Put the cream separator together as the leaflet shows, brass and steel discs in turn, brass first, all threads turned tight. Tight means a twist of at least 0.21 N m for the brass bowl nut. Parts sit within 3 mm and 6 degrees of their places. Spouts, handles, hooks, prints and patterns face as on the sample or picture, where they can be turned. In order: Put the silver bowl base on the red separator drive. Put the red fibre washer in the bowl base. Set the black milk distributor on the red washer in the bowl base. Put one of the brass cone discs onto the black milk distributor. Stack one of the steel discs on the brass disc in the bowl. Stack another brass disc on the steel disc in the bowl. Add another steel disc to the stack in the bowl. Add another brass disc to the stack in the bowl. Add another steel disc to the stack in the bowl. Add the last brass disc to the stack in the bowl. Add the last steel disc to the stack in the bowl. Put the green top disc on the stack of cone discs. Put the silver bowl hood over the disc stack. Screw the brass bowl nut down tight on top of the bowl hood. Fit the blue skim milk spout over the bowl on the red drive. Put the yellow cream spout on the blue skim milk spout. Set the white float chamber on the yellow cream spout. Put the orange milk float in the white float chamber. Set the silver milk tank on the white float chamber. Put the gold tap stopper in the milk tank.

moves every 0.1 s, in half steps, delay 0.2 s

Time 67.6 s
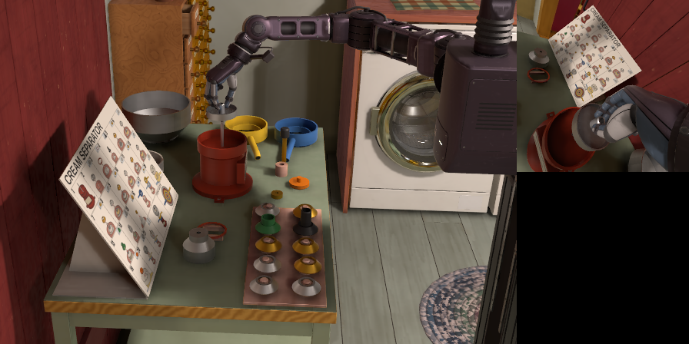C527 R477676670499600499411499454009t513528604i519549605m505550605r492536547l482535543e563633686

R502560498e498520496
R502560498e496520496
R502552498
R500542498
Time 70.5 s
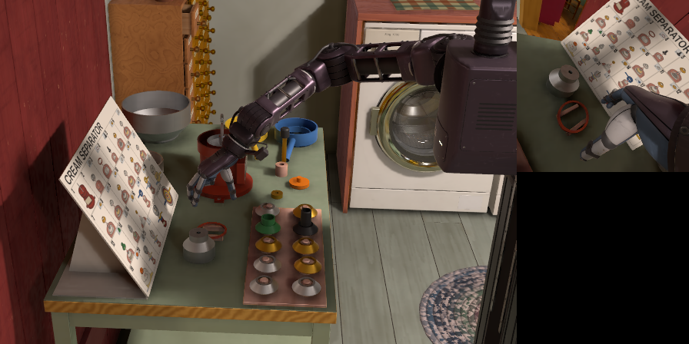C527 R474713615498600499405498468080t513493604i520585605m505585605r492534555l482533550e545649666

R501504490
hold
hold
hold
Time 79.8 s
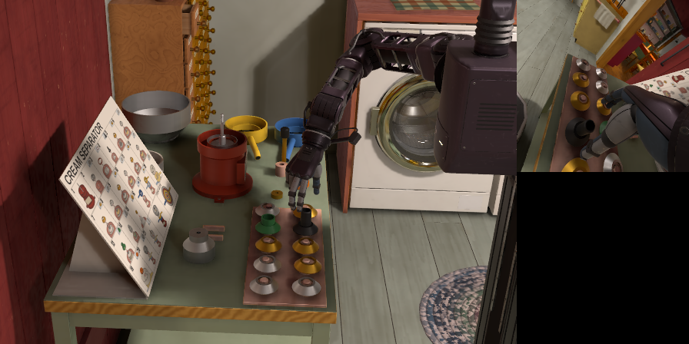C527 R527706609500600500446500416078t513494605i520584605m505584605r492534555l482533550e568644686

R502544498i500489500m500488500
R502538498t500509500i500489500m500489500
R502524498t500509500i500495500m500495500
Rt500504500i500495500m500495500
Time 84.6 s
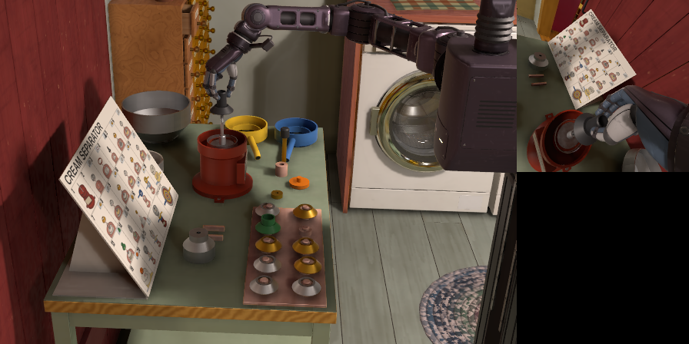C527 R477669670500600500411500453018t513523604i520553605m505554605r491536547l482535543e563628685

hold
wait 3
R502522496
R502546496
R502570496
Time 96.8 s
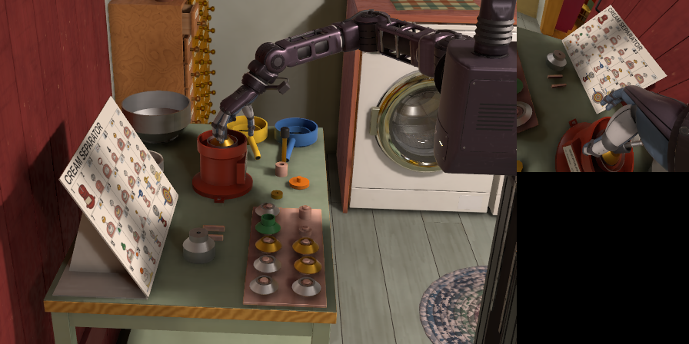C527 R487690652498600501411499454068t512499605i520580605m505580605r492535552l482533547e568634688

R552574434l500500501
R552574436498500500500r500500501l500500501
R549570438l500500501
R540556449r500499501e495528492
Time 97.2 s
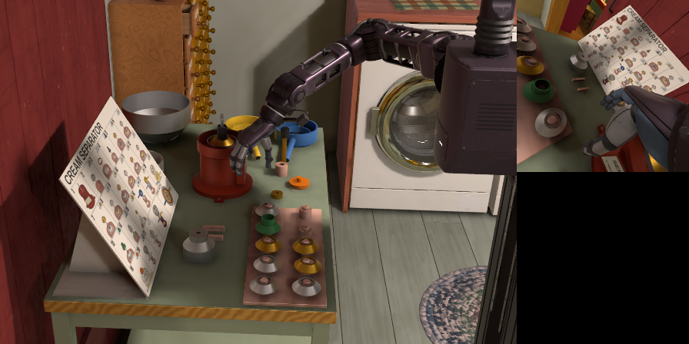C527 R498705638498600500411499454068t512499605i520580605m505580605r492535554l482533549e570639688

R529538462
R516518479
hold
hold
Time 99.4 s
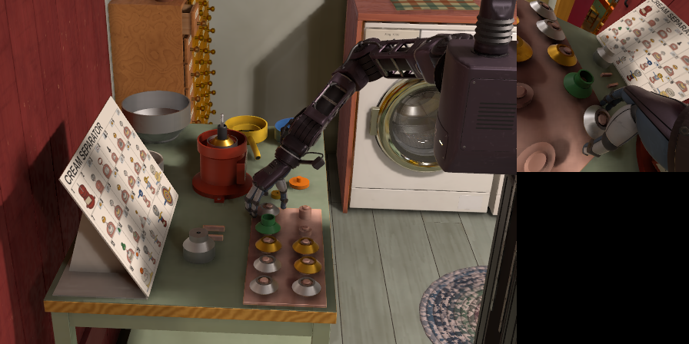C527 R506725629499600499411498454068t512499605i520580605m505580605r492534555l482533549e568651685

hold
Rt500505500i500495500m501495500
hold
Ri500495500m500495500
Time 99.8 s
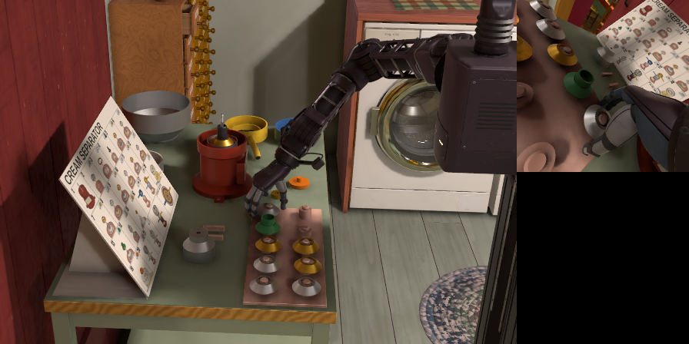C527 R506725629499600499411498454068t512499605i520579605m505579605r492534555l482533549e568651684

Rt500504500i500495500m500495500
Rt500504500m500495500
Rt500501500i499500500m500499500
Rt500505500i499498500m500498500
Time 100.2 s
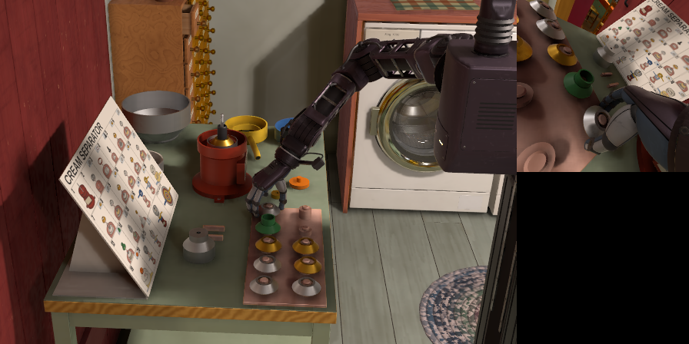C527 R506725629499600499411498454055t513505605i520572605m505573605r492534555l482533549e568651684

Rt500510500i500496500m500497499r500500498l501500498
R500496498m500496499
R500482498i500495500m500495499r500500497
R500464498i499494500l500500498
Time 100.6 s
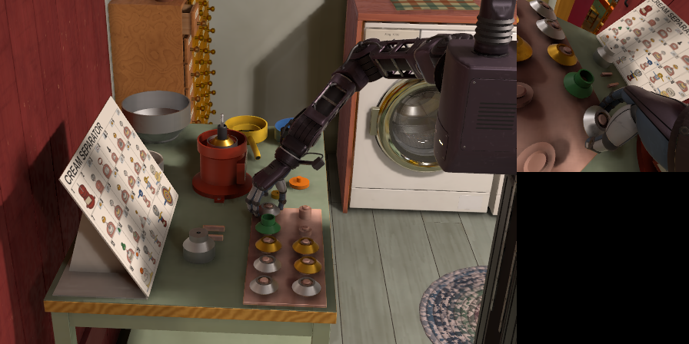C527 R506725629499600499411498454053t512506605i520572605m505572605r492534554l482533548e568651684

R496446504r500500498
R489432513t501509500r500500498l500500498
R477422530
R466416545i500495500r500500498l501501498
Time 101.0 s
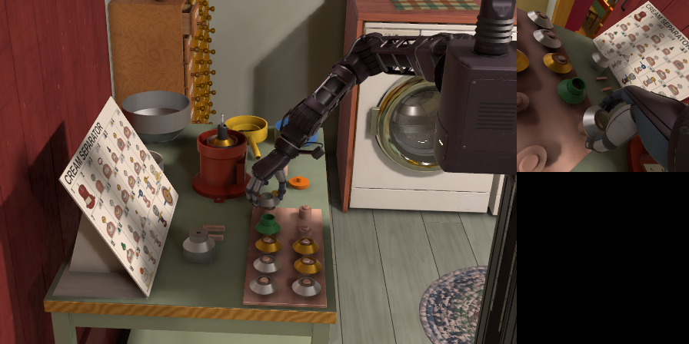C527 R505716630498600499411498454053t512506605i520571605m505572605r492533551l482533546e568648686

R457414557
R453418560
R453422560r500501498l500501499
R453424562
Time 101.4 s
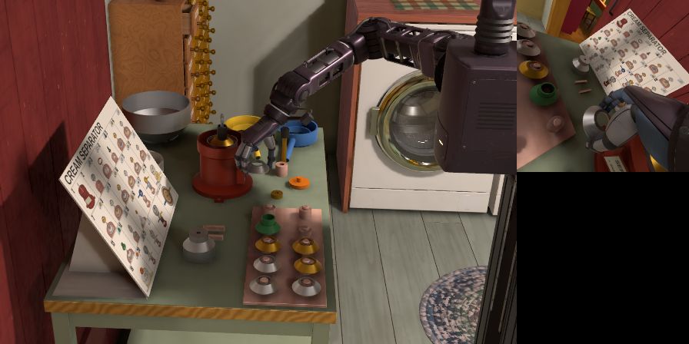C527 R498699640499600499411498454053t513506605i520571605m505571605r492533549l483534544e571638689

R452426566
R452430568e484476495
R450440572r499501499l499500499e477480490
R451456574e475486488
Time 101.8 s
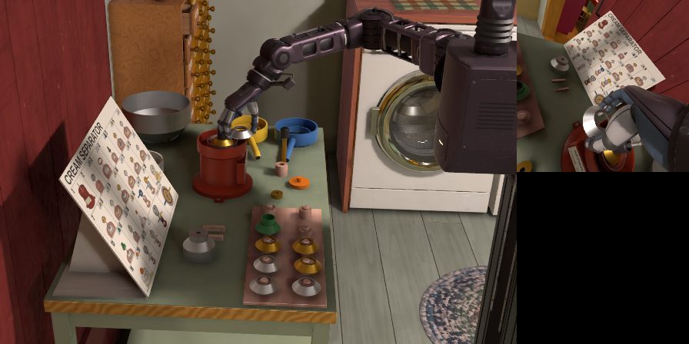C527 R488684654499600499411498454053t513506605i520571605m505571605r492534548l482535543e570633689

R462482563e475502486
R476506544e483506490
R490512523e491508493
Re496502500
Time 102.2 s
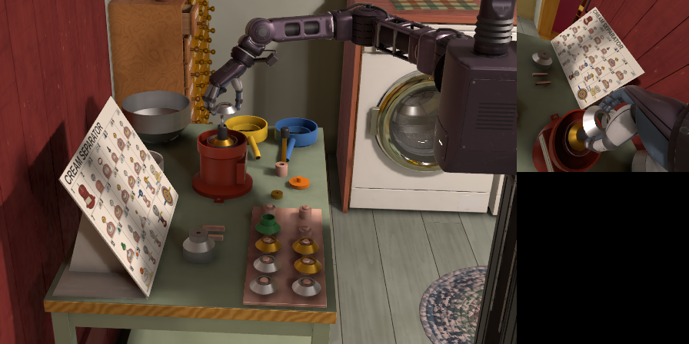C527 R479677668499600499411498454053t513506605i520571605m505571605r491535547l481535542e565630687

hold
hold
R500496498
hold
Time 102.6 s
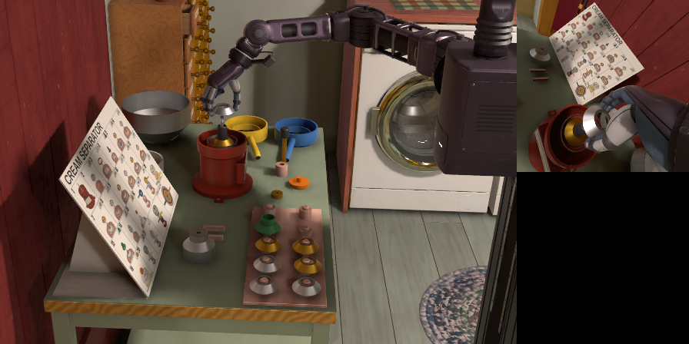C527 R478678671499600499411499454053t513506605i520571605m505571605r491535547l481535542e564631686

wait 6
R502498496
hold
hold
hold
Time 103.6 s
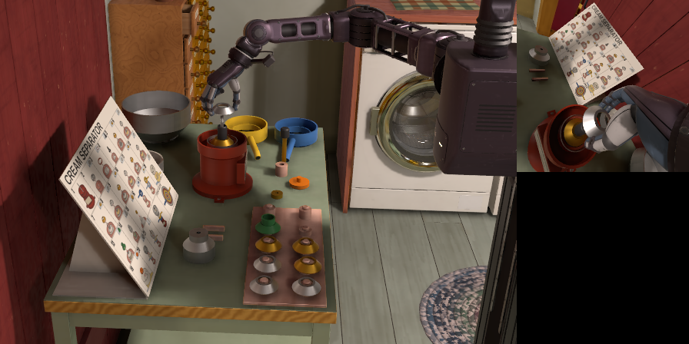C527 R478678670499600499411499454053t513506605i520571605m505571605r491535547l481535542e564631686

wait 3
R500518498
R498540498498500500500
R498554498
R500556498
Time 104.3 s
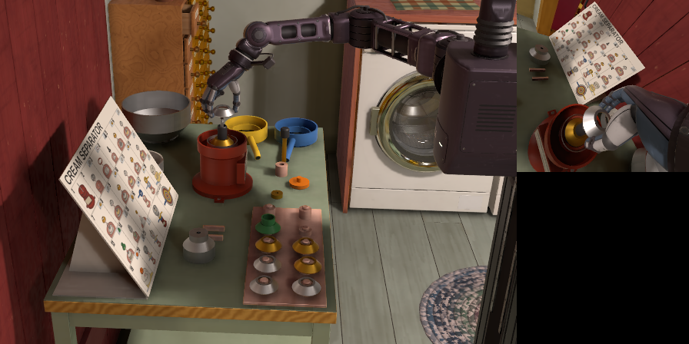C527 R477681670499600499411499454053t513506605i520571605m505571605r491535547l481535542e564631686

R500544498
R502530496
R502528496
R502530498
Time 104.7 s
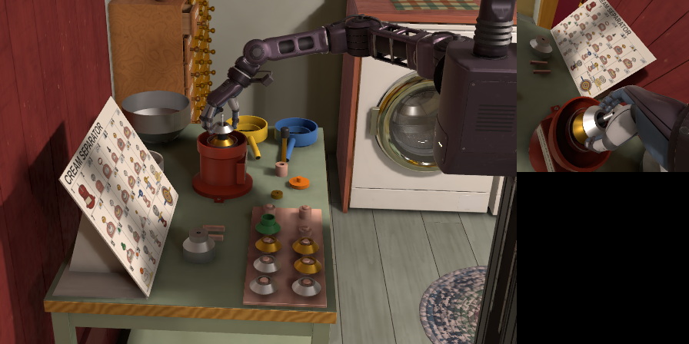C527 R477691670499600498411498454053t513506605i520571605m505571605r491535547l481535542e562636685

R502522498
hold
hold
Rt501507500i499496500m500497500r500501500
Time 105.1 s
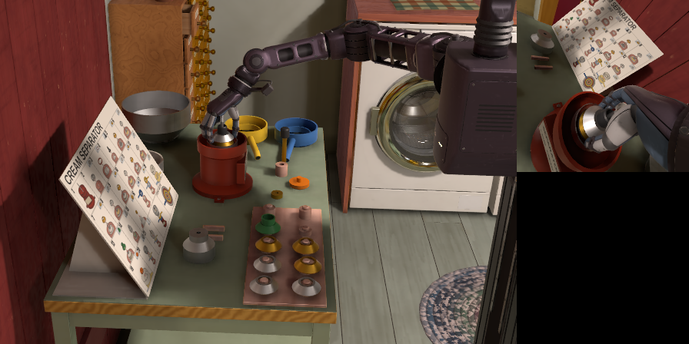C527 R477697670499600498411498454053t513506605i520571605m505571605r491535547l481535542e562639684

R500492498t500502500i500499500m500499500
R500472496t500499500i500501500m500501500r500499500
R503452488t500497500i500503500m500503500r500499500
R508446455t500495500i500505500m500505500
R513456417t500494500i500507500m500507500r500499503l501498502e504470504
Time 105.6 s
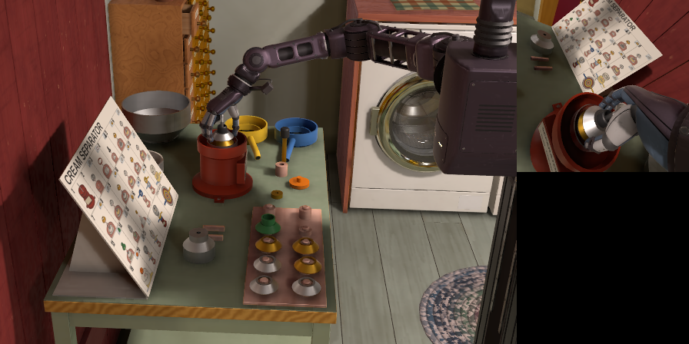C527 R477694670499600498411498454054t513505605i520572605m505572605r491536547l481535542e562638684

R521484393t500496500i500505500l501498505
R530510388r500499506l501499503
R535528393500500500500l500500502
R539536395l500501503
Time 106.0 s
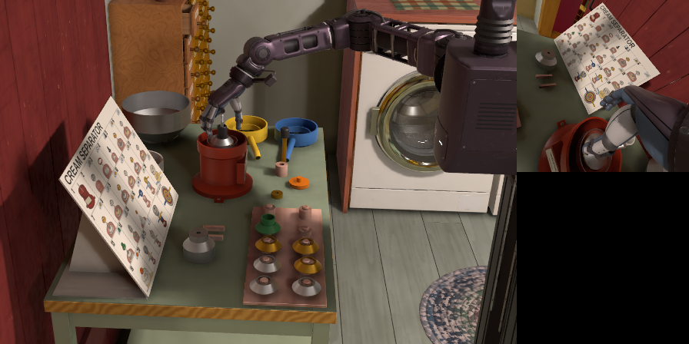C527 R479686656499600499411498454067t513499605i520579606m505579605r491534549l482533545e563633685

R541542397r500500502
R545546397
R545548401r500500502
R546550404e470530473
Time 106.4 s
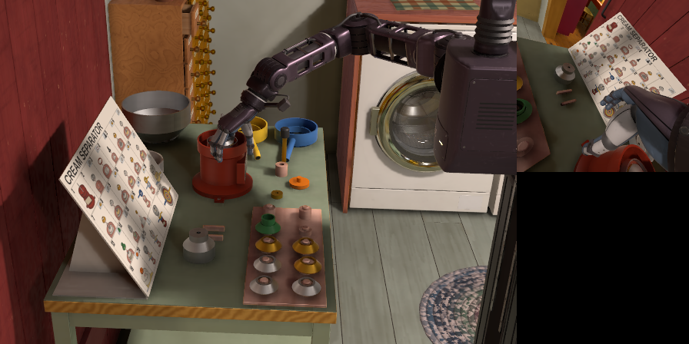C527 R487694634499600499411498454068t513499605i520579606m505580605r492533554l482534548e560635684

R546550404l500499501e467536467
R546550404e467548461
R544550403
R542548407l501500500
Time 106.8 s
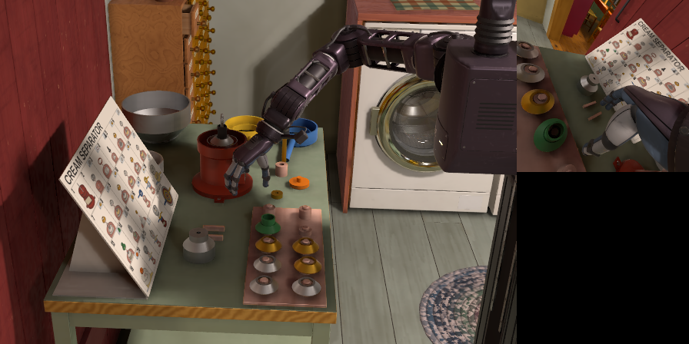C527 R496704614499600499411498454068t513499605i520579606m505580605r492533556l482534549e554642678

R535538423
R525526444
R515512469
hold
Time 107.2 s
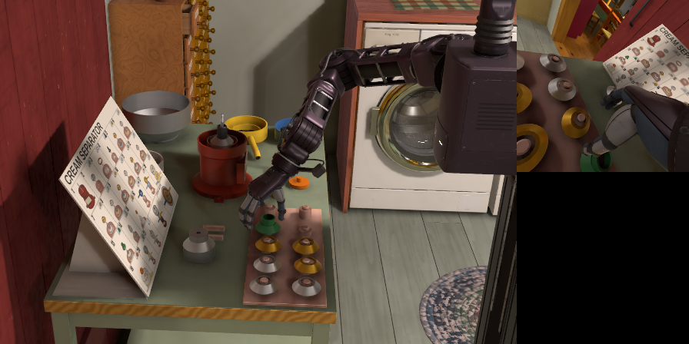C527 R504714595499600499411498454068t513499605i520579606m505580605r492533556l482533550e548653668

hold
hold
hold
R500500498502500500500
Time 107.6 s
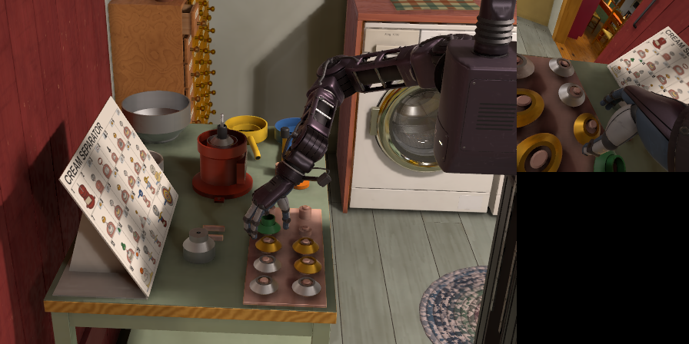C527 R506716592499600499411498454068t513499605i520579606m505580605r492533556l482533550e547656666

R500500500
hold
R500500500
hold
hold
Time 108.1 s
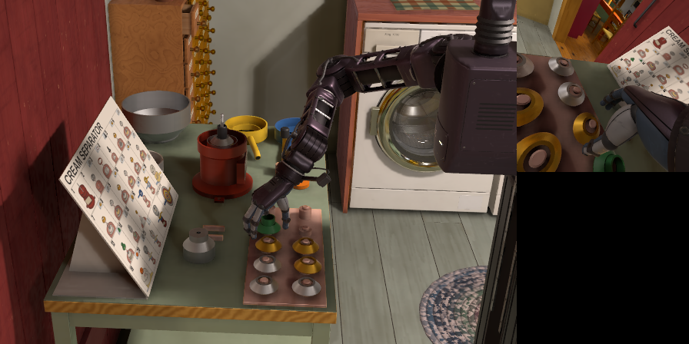C527 R506716592499600499411499454068t513499605i520579606m505580605r492533556l482533550e547656666

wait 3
R502518498
R500536496
R500544496
R500538498
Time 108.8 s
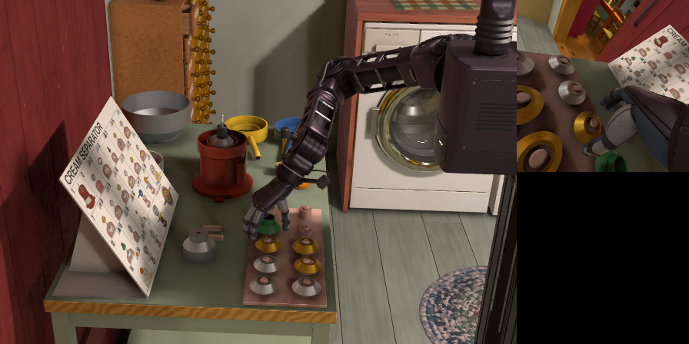C527 R506718592499600499411499454068t513499605i520579606m505580605r492533556l482533550e547656666

R500524498
hold
hold
hold
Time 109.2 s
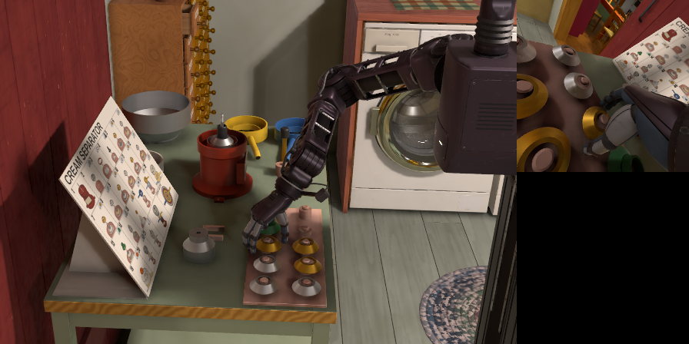C527 R506725591499600499411499454068t513499605i520579606m505580605r492533556l482533550e548661664

Rt500510500i500491500m500495500
hold
Rt500503500i500496500m500495500
Rt500503500i500498500m500495500
Rt500501500i500499500m500499500
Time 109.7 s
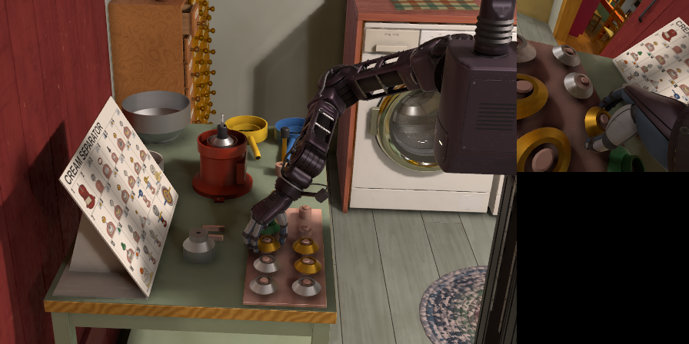C527 R506725591499600499411499454055t513506605i520572606m505575605r492533556l482533550e548661664

Rt500506500i500497500m500498500r500501498l500500499
Rt500508500i500496500m500497500r500500497l500500498
hold
R502490498t500508500i499495500m500495500r500500498l501500498e496488502
R502472498r500500498l501500498
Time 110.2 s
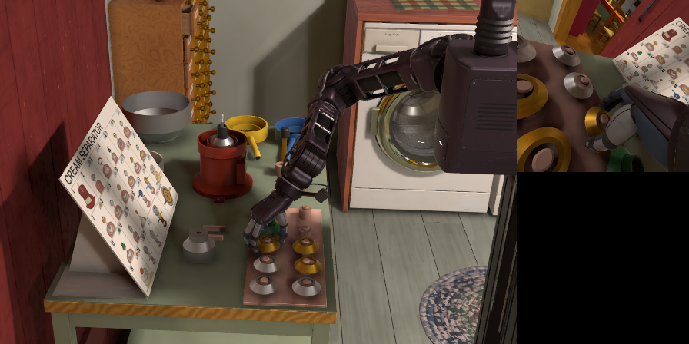C527 R506725591499600499411499454053t513507605i520572606m505573605r492534554l482533548e548661664

R497456508t501508499r500500498
R492446525r500500498l500500498
R482440547
R476438570r500500498l500500498
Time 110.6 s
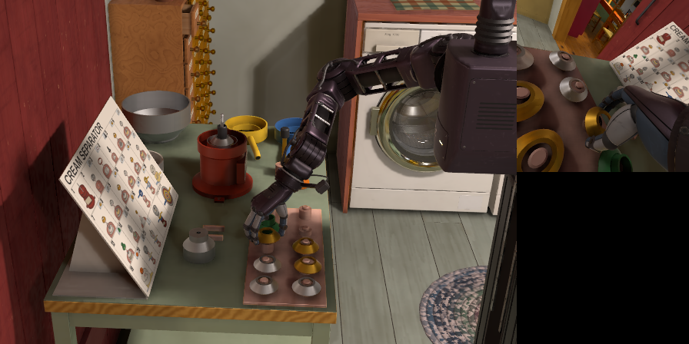C527 R505719593499600500411499454052t513507605i520571606m505573605r492533551l483533546e547657665

R471438584
R468438592
R468440592t500508500r500501498l500501499e538442545
R470442590e539446539
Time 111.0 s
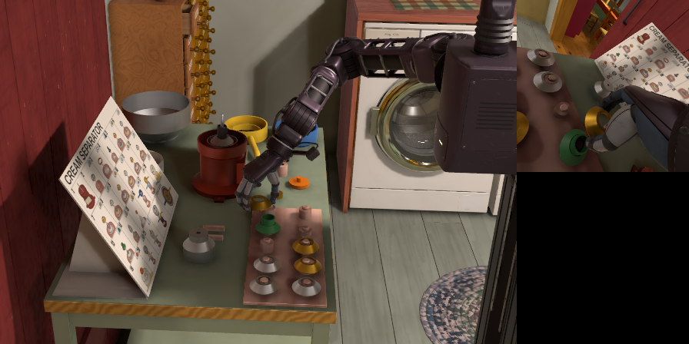C527 R500706608499600499411498454052t513507604i520571606m505573605r492533549l482533544e552647675

R468440592e537450533
R468440590
R468442590
R468442592
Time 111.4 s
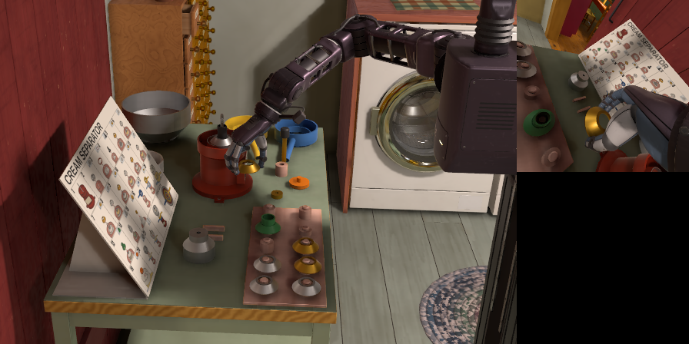C527 R493694628499600499411498454052t513507605i520571606m505572605r492534548l482534543e560635684

R468444592r500501499l500501499
R466448591
R464458593
R462470597
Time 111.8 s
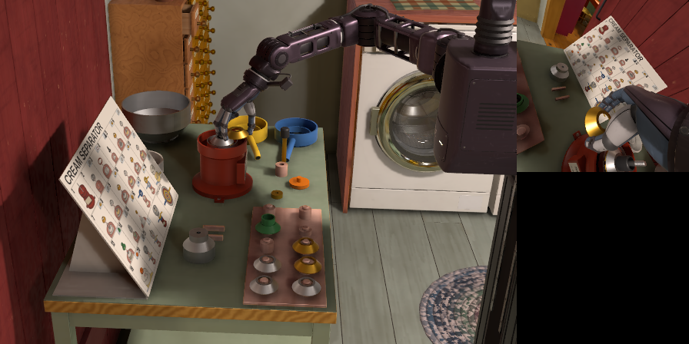C527 R486682647499600499411498454052t513507605i520571606m505572605r492535547l482535543e566630687

R465486585
R470504564
R481510538
hold
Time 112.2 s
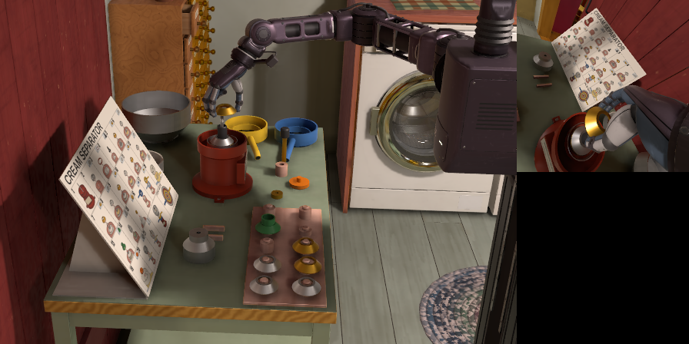C527 R479677667499600499411498454052t513507605i520571606m505572605r492535547l482535542e565630687

hold
hold
R502498498t499509500i500496500r499501500
hold
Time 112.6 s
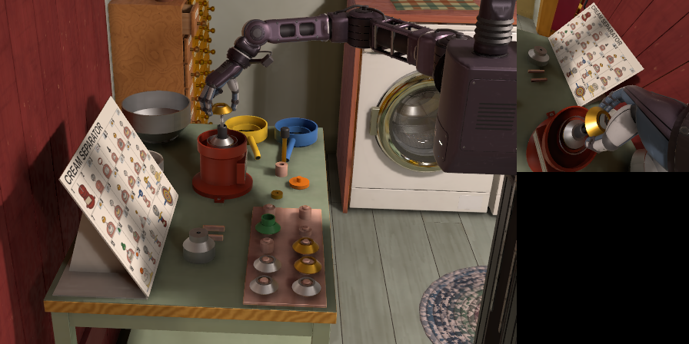C527 R477678670499600499411499454052t513507605i520571606m505572605r492535547l482535542e563631685

hold
hold
hold
hold
hold
